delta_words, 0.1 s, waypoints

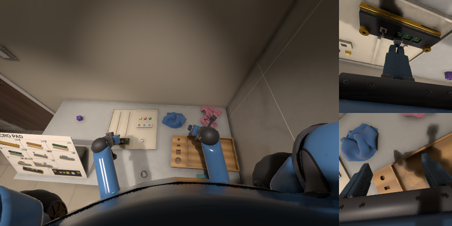R 163 678 310, 2 87 50, 92 18 -34, 94. L -340 774 307, -9 85 51, -99 0 -17, 2. Base. Camera 840, 0 84 54, 100 0 0

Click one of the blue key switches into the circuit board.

R right 0 L right 1 down 2 near 5 tipaway 7 ccw 31 tipleft 4 close 2 B500501500
